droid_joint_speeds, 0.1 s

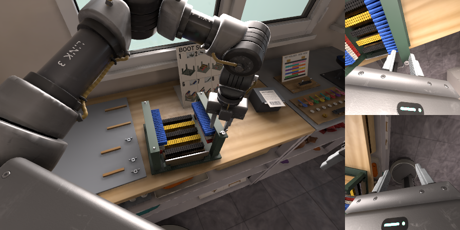R joints 124 46 -119 129 -73 15 16, 422 -305 225, 0 0 -100, -44 -90 0, 68. L joints 109 0 -111 93 -68 19 10, 498 11 182, -1 0 -100, 12 -99 0, 36. Torso joints 737. Base. Camera 122 30 629, 61 25 -76, 38 -93 0

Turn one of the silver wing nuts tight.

[0.01, -0.02, 0.01, 0.02, 0.00, 0.01, 0.04, 0.38, -0.06, 0.07, 0.23, 0.43, -0.07, -0.23, 0.90, 0.67, 0.000, 0.000, 0.000, 0.00]
